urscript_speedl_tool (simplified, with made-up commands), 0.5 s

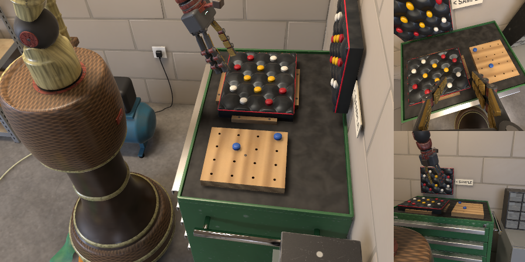R 6 719 927, 43 88 -19, -41 1 -91, 70. Camera 899, -8 74 67, 99 11 0

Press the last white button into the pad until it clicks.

halt
